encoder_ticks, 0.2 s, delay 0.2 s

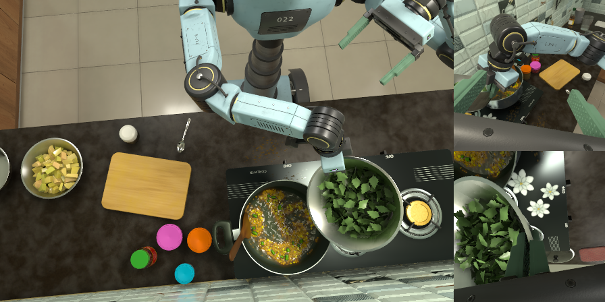R joints 102 4 -72 64 -90 87 153, 537 74 395, 23 35 -91, -97 6 -22, 4. L joints 94 39 -27 120 -87 88 18, 355 104 598, 54 -73 -42, -84 -49 -22, 110. Torso joints 322. Camera 667 -205 1276, -21 1 -98, 9 100 -1
3203,2088,1227,2774,1023,3039,3794,4,3119,2491,1735,3414,1058,3049,2247,110,322

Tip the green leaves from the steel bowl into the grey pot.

3120,2201,1314,2840,1092,2962,3768,0,3119,2491,1735,3414,1058,3049,2248,110,322
